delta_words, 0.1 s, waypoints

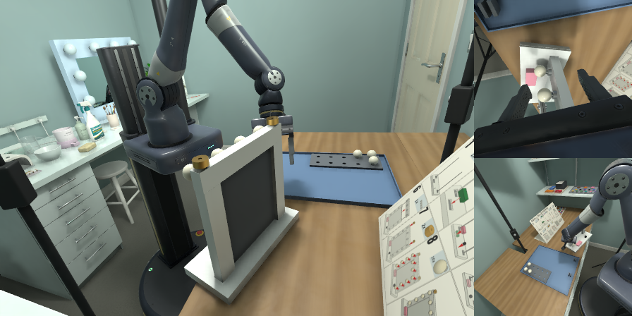R 68 308 604, -4 88 -47, 98 -4 -17, 79. Base. Camera 454, -5 43 90, 99 12 0

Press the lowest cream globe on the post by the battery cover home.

R right 9 down 18 near 6 tipnear 6 cw 10 tipleft 5 B500500500
